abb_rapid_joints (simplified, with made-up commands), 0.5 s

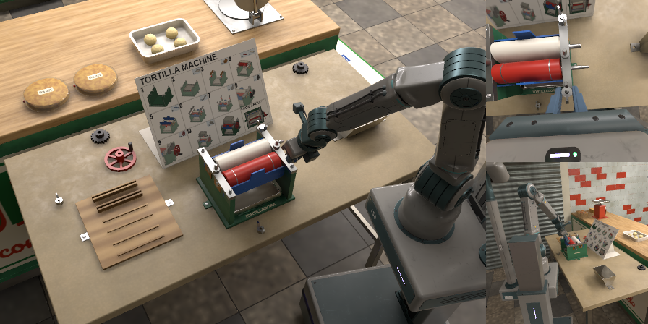R joints -30 11 -58 135 -16 25 60, 384 -213 1014, 11 -36 -93, -95 -30 0, 20. Torso joints 545. Base. Camera 758 671 2103, -16 -63 -76, -98 20 4
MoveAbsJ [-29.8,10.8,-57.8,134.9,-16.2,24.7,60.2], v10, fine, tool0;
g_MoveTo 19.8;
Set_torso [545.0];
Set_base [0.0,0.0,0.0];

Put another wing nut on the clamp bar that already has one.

MoveAbsJ [-24.7,14.7,-53.6,136.6,-11.9,19.5,56.9], v60, fine, tool0;
g_MoveTo 0.2;
